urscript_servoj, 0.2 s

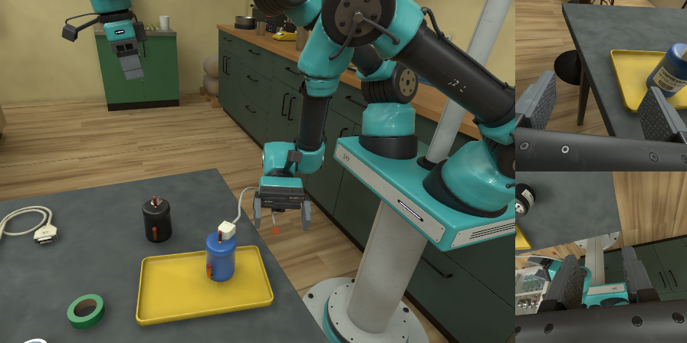R joints -12 57 44 -16 95 15, 767 -186 1064, -20 1 -98, 0 -100 -1, 45. L joints -26 64 127 -82 93 5, 511 123 828, 31 92 -25, 95 -32 0, 92. Camera 761 582 1243, -32 -80 -50, -94 34 7
servoj([-0.2158, 0.9863, 0.7627, -0.2826, 1.6645, 0.2637]) # right
rq_move(134) # right
servoj([-0.4502, 1.1133, 2.2198, -1.4231, 1.6236, 0.0833]) # left
rq_move(6) # left

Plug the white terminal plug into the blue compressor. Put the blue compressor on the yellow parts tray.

servoj([-0.4960, 1.0849, 2.3107, -1.3715, 1.6023, 0.1422]) # left
